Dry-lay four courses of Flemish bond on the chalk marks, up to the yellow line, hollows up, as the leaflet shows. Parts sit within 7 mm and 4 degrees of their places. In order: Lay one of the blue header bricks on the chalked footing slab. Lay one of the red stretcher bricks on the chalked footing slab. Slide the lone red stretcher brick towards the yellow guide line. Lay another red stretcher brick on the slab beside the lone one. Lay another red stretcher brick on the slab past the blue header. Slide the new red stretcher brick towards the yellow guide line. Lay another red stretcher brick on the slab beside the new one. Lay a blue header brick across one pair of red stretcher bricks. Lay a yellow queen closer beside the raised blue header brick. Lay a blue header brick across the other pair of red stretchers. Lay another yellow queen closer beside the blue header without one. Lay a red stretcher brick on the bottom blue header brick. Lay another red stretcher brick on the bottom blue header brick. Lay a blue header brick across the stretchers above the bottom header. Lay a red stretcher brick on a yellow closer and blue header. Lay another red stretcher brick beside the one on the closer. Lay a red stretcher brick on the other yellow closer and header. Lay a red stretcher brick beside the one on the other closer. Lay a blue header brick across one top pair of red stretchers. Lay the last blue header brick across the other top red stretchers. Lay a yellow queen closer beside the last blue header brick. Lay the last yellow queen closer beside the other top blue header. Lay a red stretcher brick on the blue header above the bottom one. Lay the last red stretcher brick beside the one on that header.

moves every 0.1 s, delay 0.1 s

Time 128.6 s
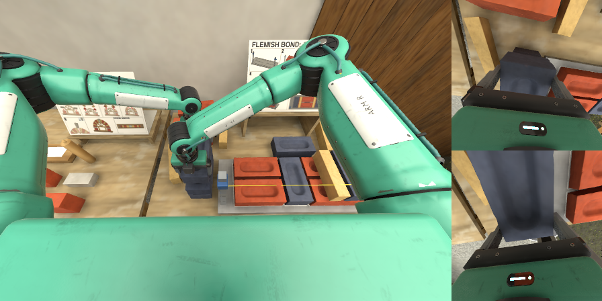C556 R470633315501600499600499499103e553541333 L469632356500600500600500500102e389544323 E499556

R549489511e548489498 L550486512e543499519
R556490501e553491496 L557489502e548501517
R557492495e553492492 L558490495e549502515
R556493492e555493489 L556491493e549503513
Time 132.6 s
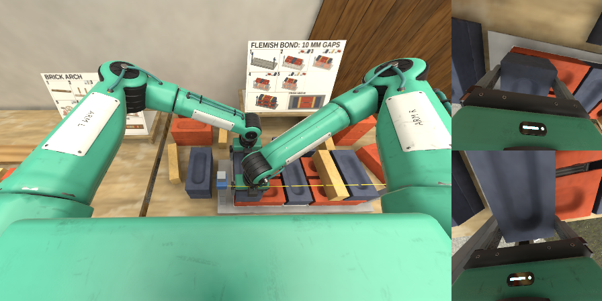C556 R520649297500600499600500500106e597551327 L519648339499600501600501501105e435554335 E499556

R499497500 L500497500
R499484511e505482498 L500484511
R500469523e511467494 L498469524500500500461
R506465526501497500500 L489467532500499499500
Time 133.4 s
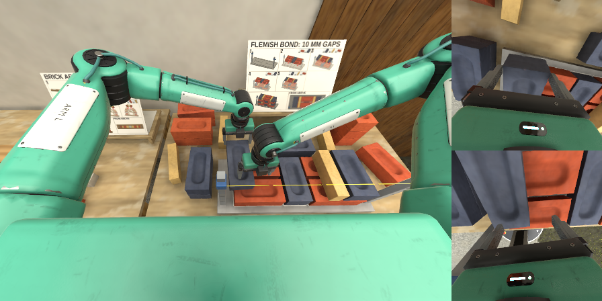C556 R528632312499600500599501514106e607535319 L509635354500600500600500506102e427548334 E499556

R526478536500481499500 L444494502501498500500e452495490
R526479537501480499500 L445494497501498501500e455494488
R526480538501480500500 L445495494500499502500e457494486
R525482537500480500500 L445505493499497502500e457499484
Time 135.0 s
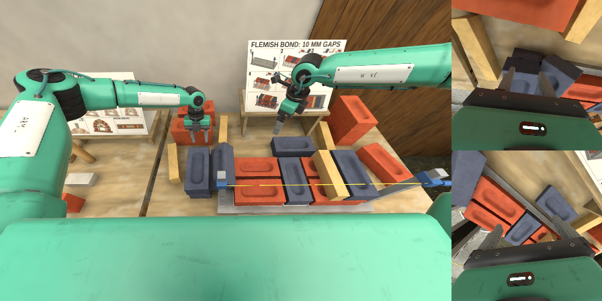C556 R558610356500600499562501579110e629527301 L467645362500597475600500500050e396554328 E499556

R524480539501481500500 L499537499e511521503
R522482536500482499500 L499537499e512522503
R519486530500485499500 L500534499
R515488523501488500500 L500528498
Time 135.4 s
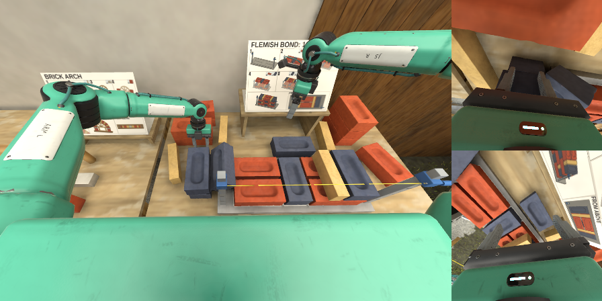C556 R569603372500600499539501592110e628526302 L467660362499597474600501500050e400563329 E499556

R509492514501492500500 L500520497
R505495507501496500500 L500514495
R501497503500498499500 L500507492
L499502489
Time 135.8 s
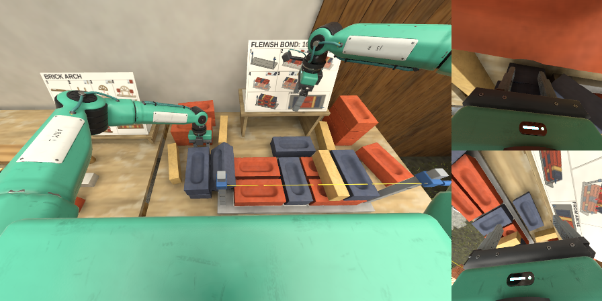C556 R573600377499600499529501596110e627527303 L467669361499597474600501500050e402569328 E499556

R499499499 L498500485
L498499482e494497498
L498500472e493496498
L498500463
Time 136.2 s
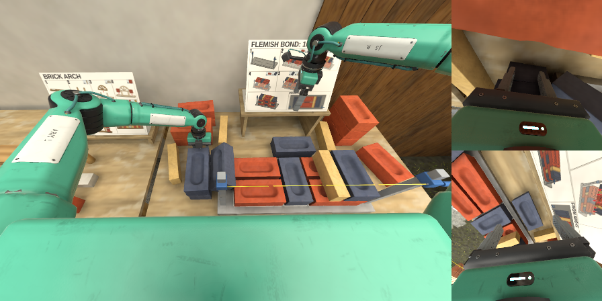C556 R573600377500600499529501596110e626527302 L466669356500597477600500500050e399568326 E499556

L497499461
L497500461
L497501462
L497501462e492501496
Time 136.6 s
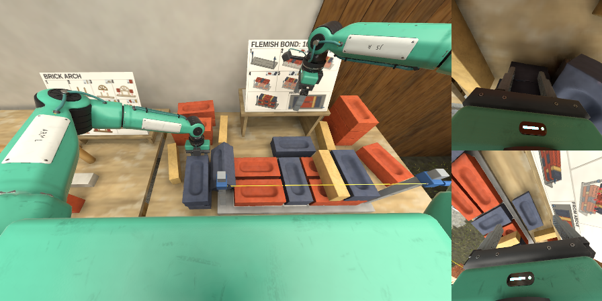C556 R573600377500600499529501596110e627527303 L465668344500597477600500501050e393566325 E499556

L497501462e492500496
L497500462e492500496
L497500464e493503496
L498500467e495503497
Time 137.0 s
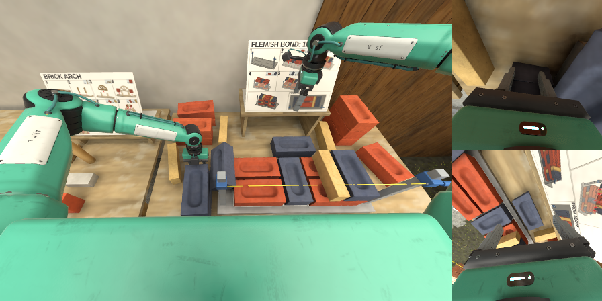C556 R573600377500600499529501596110e626527303 L464669334500597477600501501050e390565323 E499556

L498501470e497503498
L498501472
L498500476
L498500479
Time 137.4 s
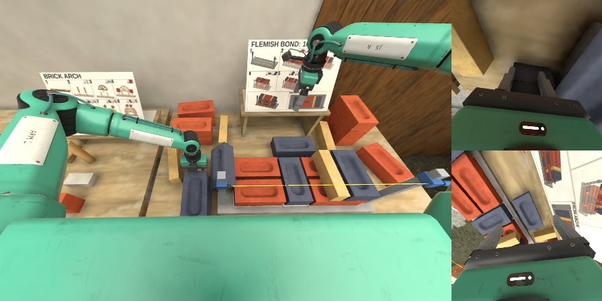C556 R573600377500600499529501596110e626527303 L463669326500597477600501501050e388564322 E499556

L499500484
L500500489
L500498499
L500495507497501500500
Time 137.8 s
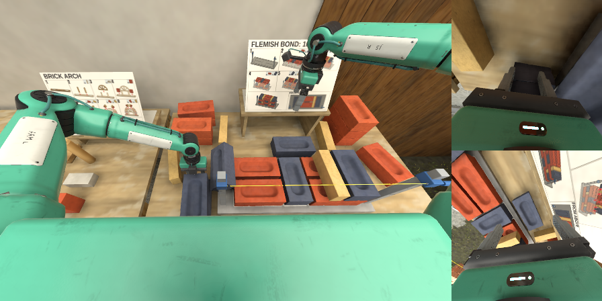C556 R573600377500600499529501596110e627527303 L463668324500597477600501501050e387564322 E499556

L499486514
L499477517
L501469515e498481501
L502468510e499482501
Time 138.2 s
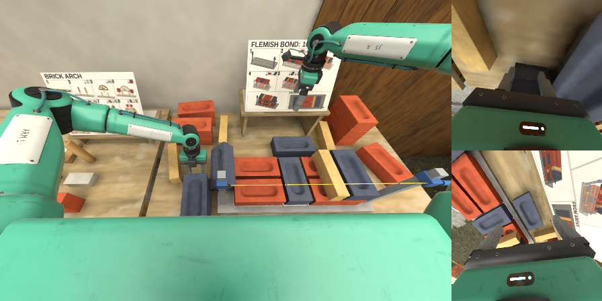C556 R573600378500600499529501596110e626527303 L463662330500597475600500500050e387562323 E499556

L502478505e500487501
L500492500
hold
hold
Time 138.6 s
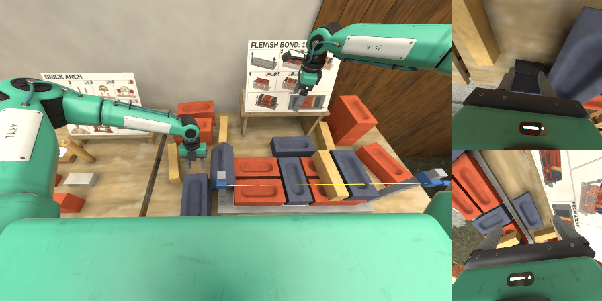C556 R573600378500600499529501596110e626527304 L463655332500597475600501500050e386557323 E499556

hold
hold
L502495501502500496500
L503491503505500491500
L504487505507499487500
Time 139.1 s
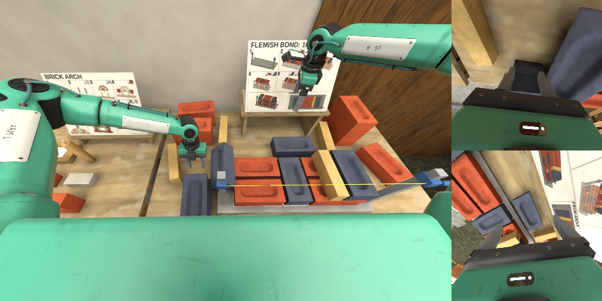C556 R573600378500600499529501596110e626527303 L464653332505597477600495500050e383557321 E499556

L505486505508499484540
L508486505508499483540
L510488504507499483540
L512490504507498482530
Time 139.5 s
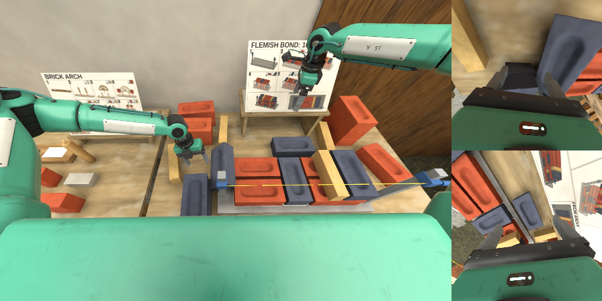C556 R573600378500600499529501596110e627527304 L467649335525596487597475500091e375557316 E499556

L514493503506498482500e482511484
L516496501505497482500e487512487
L519498499504497482500
L519500498503497482500
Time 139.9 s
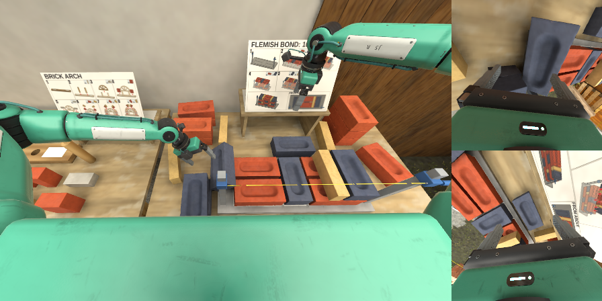C556 R573600378500600499529501596110e626527304 L474646336552585496585448500110e366563308 E499556

L518502498503497483500
L515502498502498486500
L513502498502498489500
L510501498502498492500
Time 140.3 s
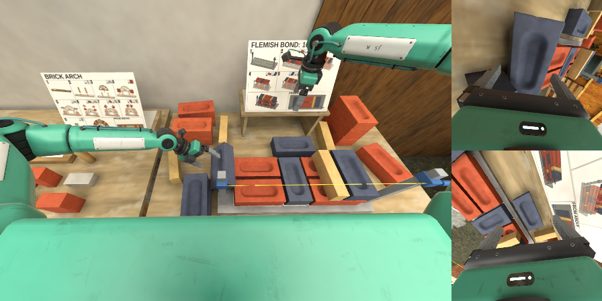C556 R573600378500600499529501596110e626527304 L481648335568573500573432501110e364571304 E499556

L507500498501499494500
L504499498
hold
hold
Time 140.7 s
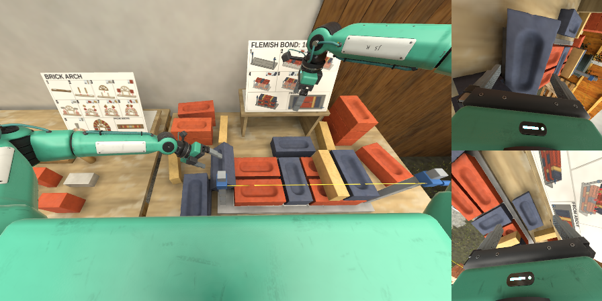C556 R573600378500600499529501596110e626527304 L483648335572569501569428501110e364574303 E499556

hold
hold
hold
L501500499
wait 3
L504504499
L508508499500500499500
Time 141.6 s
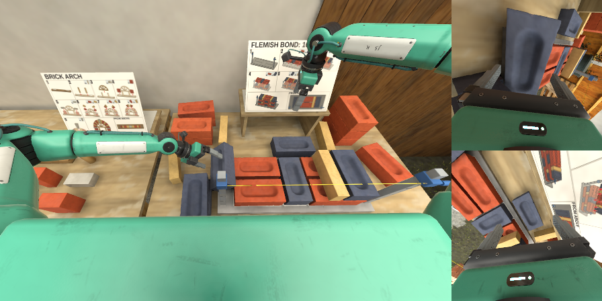C556 R573600378500600499529501596110e626527304 L483648335572569501569428501110e364574303 E499556

L512512499
L514513499e513507511
L515513498
L513511499
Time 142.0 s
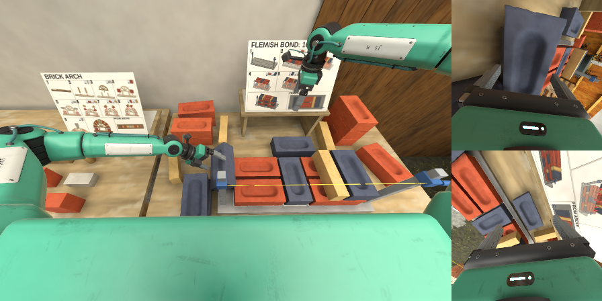C556 R573600378500600499529501596110e626527304 L488653335573569501569427501110e368577306 E499556

L511510499
L508507499
L506504499
L503502499
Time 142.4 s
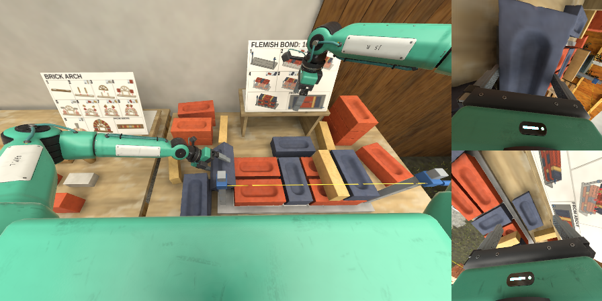C556 R573600378500600499529501596110e626527304 L492657335573569501569427501110e373580309 E499556

L501501499
hold
L500499499501500500460
L500499498501500500460
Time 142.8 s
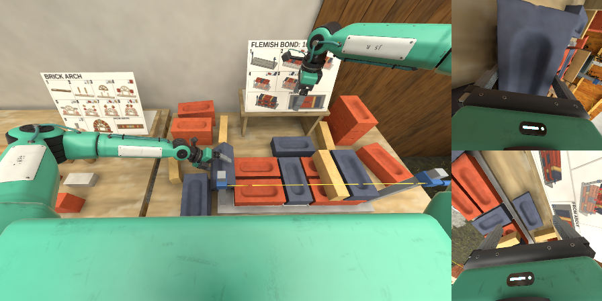C556 R573600378500600499529501596110e626527304 L493658335573569501569427501110e374580310 E499556

L500499498500500500460
L501498498500500500490
L501498498500499500490
L501498498500500499490
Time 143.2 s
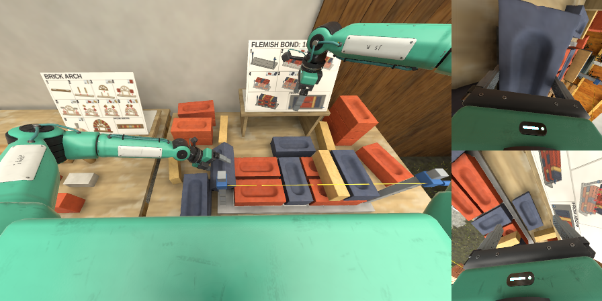C556 R573600378500600499529501596110e626527303 L493658335572569502569428501102e374580310 E499556

hold
hold
hold
hold
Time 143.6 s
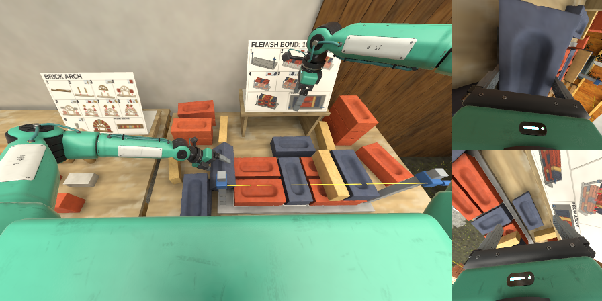C556 R573600378500600499529501596110e626527303 L493658335572569502569428501102e374580310 E499556

hold
L502494498500500500500
L504491498500500502500
L506486498500500504500
L509482498500500505500
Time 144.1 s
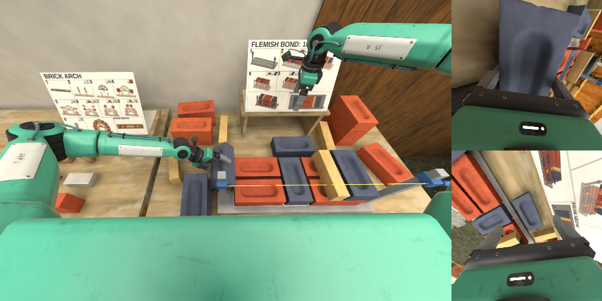C556 R573600377500600499529501596110e627527303 L493658335569572501572431501102e375579310 E499556

L511479499501500505500e512483514
L512479499501500506500e515484515
L510474499500500508500
L510476499500500509500
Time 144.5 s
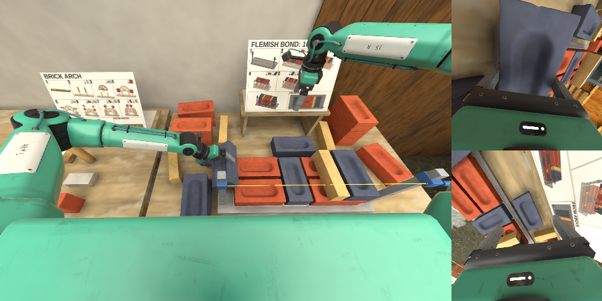C556 R573600377500600499529501596110e626527303 L497653334557582501582443502102e381571318 E499556

L511479500501501509500
L512483499500501511500
L512484499500501512500
L512485499500500512500
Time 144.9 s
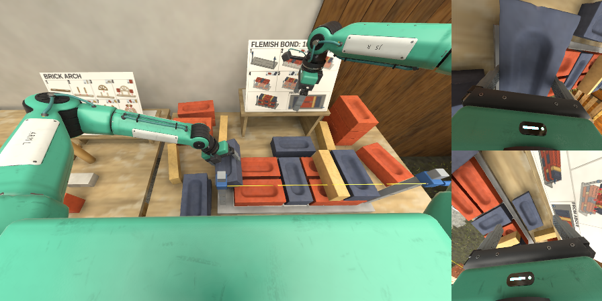C556 R573600377500600499529501596110e626527303 L501649334544590500590456502102e389567323 E499556

L512487499501500512500
L512488500501500513500
L513489499500501513500
L514490500500501512500
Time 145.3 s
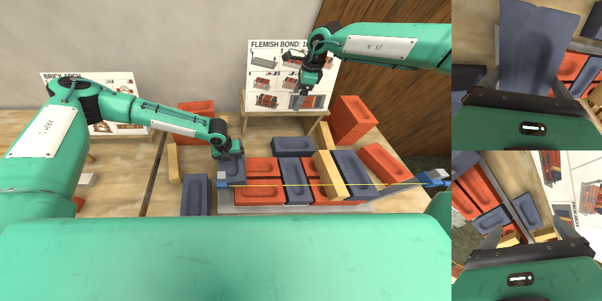C556 R573600377500600499529501596110e626527303 L506647334524597501597476502102e404560330 E499556

L514491499500500512500
L514492498500500511500
L514493496500501509500
Re497501503 L513494495500501507500e531497503
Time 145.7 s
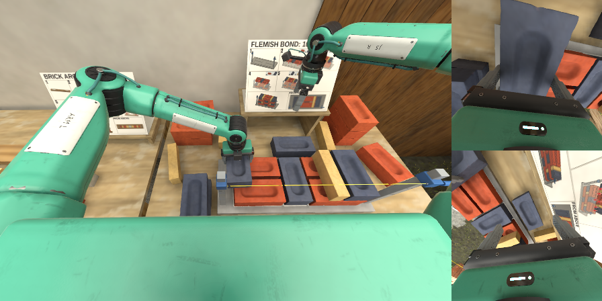C556 R573600377500600499529501596110e626527303 L512646334506600500600494501102e421557334 E499556

L512494493500500504500e523495502
L510494491500500502500
L507494490500500501500
L505495490
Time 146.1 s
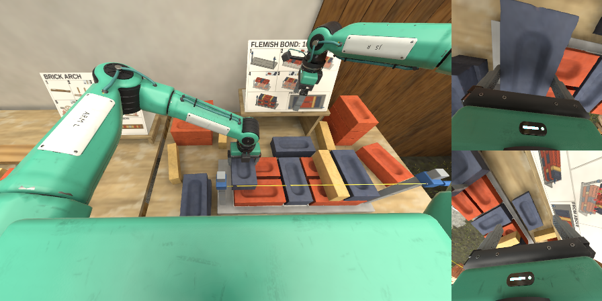C556 R573600377500600499529501596110e626527303 L517647331499600501600501501102e432555334 E499556

L503496491
L502496493
hold
hold
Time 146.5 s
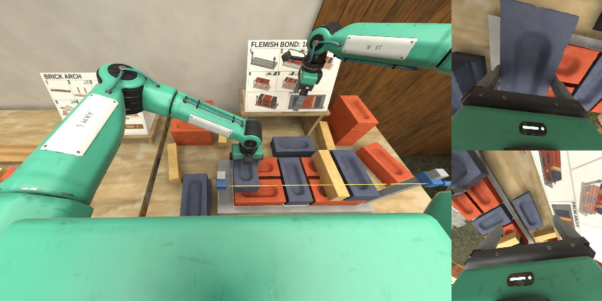C556 R573600377500600499529501596110e626527303 L518647329499600501600501501102e434556335 E499556

hold
L499494496
L499492494
L499491489
L499491485
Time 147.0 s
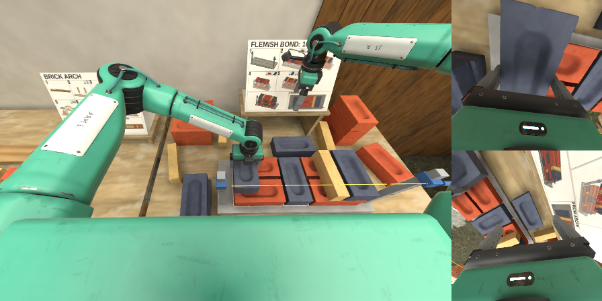C556 R573600377500600499529501596110e626527303 L518647328499600501600501501102e434556334 E499556

L500492482
L500492482
L501493483
L500494487500501500500
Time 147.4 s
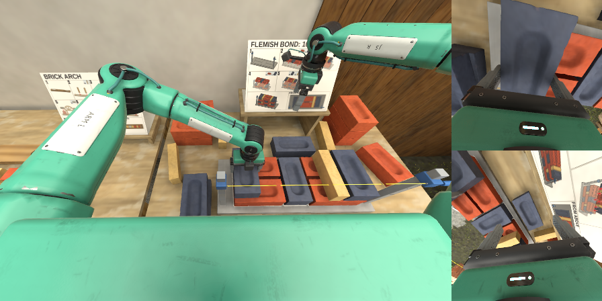C556 R572600377500600499529501596110e626526303 L518646322499600501600501501102e435556335 E499556

L500495490
L499503493500500500510
L499504496500500500505
hold
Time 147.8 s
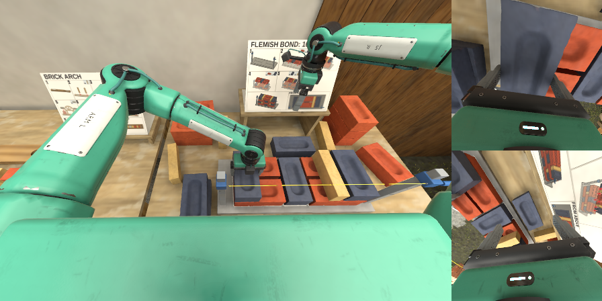C556 R572600377500600499529501596110e626527303 L519646319499600501600501501103e436556335 E499556

hold
hold
hold
hold
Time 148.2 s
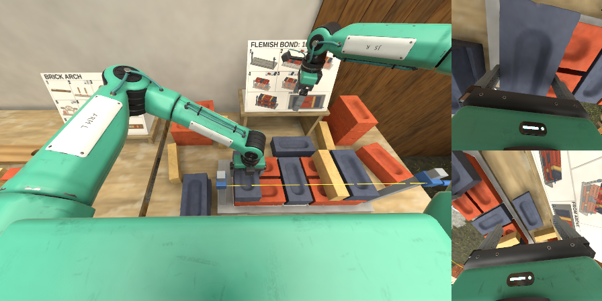C556 R573600378500600499529501596110e626527304 L519647319499600501600501501107e436557335 E499556

hold
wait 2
L498499499
hold
hold
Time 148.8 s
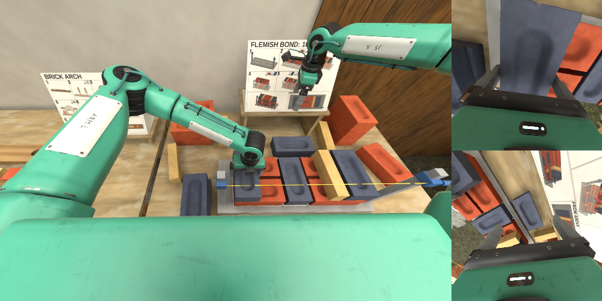C556 R573600378500600499529501596110e626527304 L519647319499600501600501501107e436557335 E499556

hold
Re498501502 L499481499e498487500
Re498501502 L497465500e493477500
L486463504500499500500e482477499
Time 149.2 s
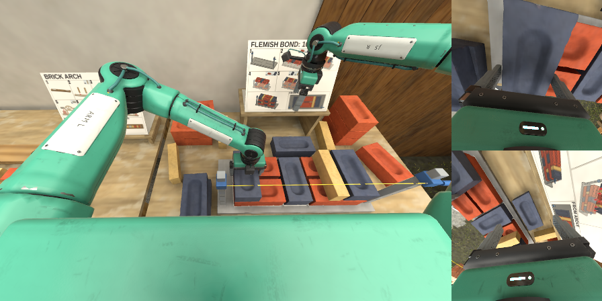C556 R573600378500600499529501596110e626527303 L518643319499600501600501501107e435555335 E499556

L471472508500498500500e467481498
L457484513500497500500e455488495
L448494516500496500460e449491492
L445504516499496500460e445500489
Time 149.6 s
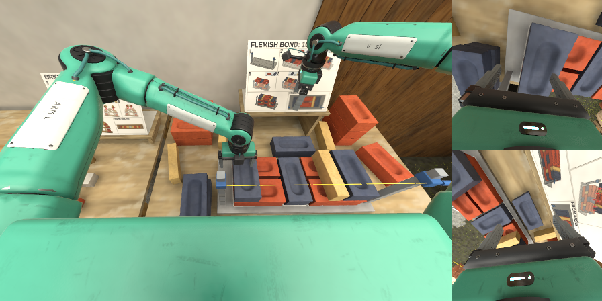C556 R572599378500600499529501596110e626525304 L505632323499600501600501504106e423545334 E499556

L446505517500496500469e448499487
L445510516500496500500e449502484
L446512516500496500500e453503482
L445513517500496500500
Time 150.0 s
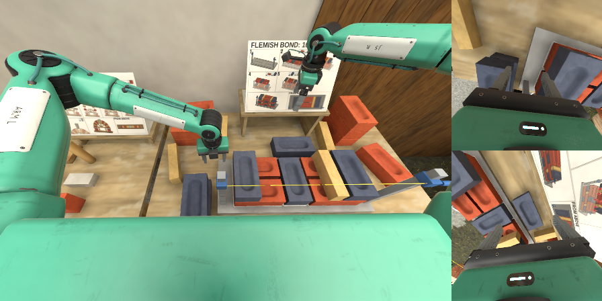C556 R573600378500600499529501596110e626526304 L483636331500600500600500510066e401546329 E499556

L446513517500496500500
L446514517500496501500
L447514516500496501500
L447514516501496500500e467504476
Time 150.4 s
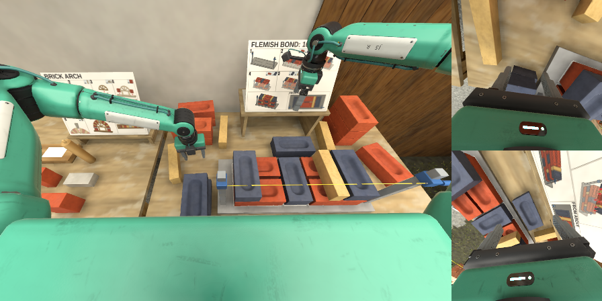C556 R573600378500600499529501596110e626527303 L461642338500600500599500515066e382548320 E499556

L447514516501496500500e471503477
L451513515500496500500
L456512513500497500500
L466510510500498501500
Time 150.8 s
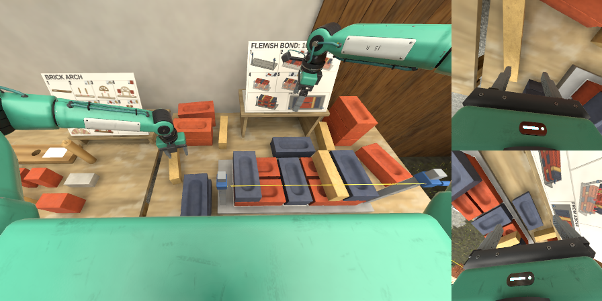C556 R573601378500600499529501596110e626527304 L438650346500600500598500521066e366551308 E499556

L477505508
L486502504500499500500
L491501502
L495500500501499500500
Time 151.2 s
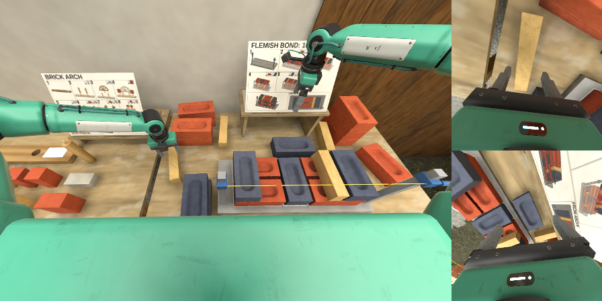C556 R573601378500600499529501596110e626527304 L431651349500600500597500523066e363552305 E499556

hold
hold
hold
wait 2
L502499499
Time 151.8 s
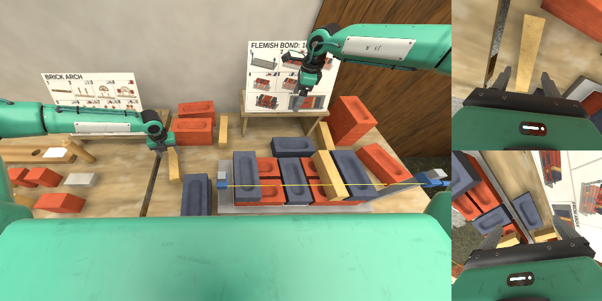C556 R573601378500600499529501596110e626527304 L430652349500600501597500523066e362552305 E499556

hold
hold
hold
L500507499
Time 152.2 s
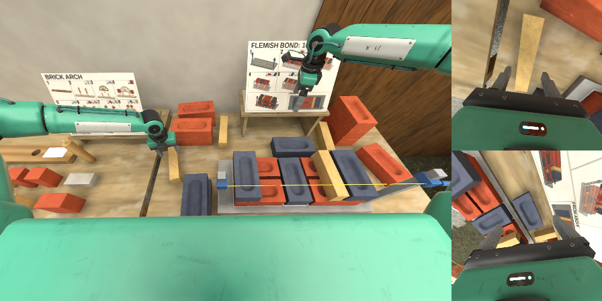C556 R573601378500600499529501596110e626527304 L431652349500600501597500523066e362552305 E499556

L500516499
L500527499e509513509
L500533499e509515509
L500532498e509517508
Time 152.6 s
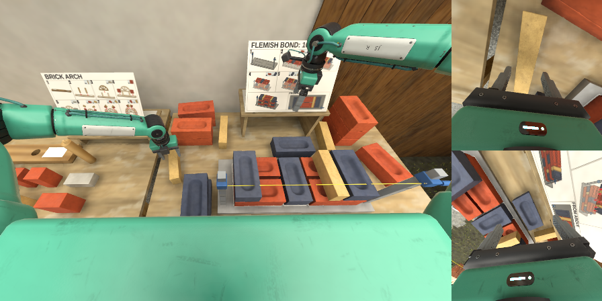C556 R573600378500600499529501596110e626526304 L431661349500600500597500523066e365556307 E499556

L500525499e507513506
L500518499
L500512499
hold
